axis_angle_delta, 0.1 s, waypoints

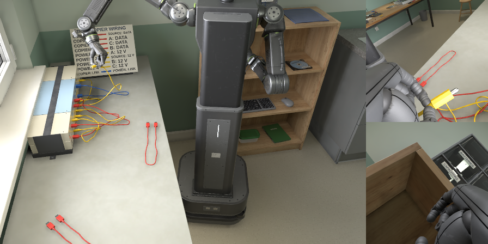R 334 -105 937, 83 27 -49, 37 40 84, 13, tips 14 21 90, 14 57 91, 6 37 62, -9 34 55, -18 32 51. L -122 585 1051, -42 17 -89, 33 95 3, 0, tips 15 -32 90, 16 -45 91, 5 -38 53, -9 -35 47, -18 -35 43. Base. Camera -1433 83 1783, 79 6 -62, 8 -100 1

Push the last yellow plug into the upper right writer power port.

right position: 0.0 0.0 0.0; rotation: 0.58 0.28 -0.76 0.4; gripper: 1.3; index: 0.0 0.0 0.0; middle: 0.0 0.0 0.0; ring: 0.0 0.0 0.0; little: 0.0 0.0 0.0
left position: 5.1 2.2 -2.1; rotation: 0.23 -0.29 -0.93 10.3; thumb: 0.2 -1.6 -1.0; index: 0.3 1.5 -1.1; middle: 0.0 0.0 0.0; ring: 0.1 0.1 0.0; little: 0.0 0.1 0.1
base: 0.0 0.1 0.0
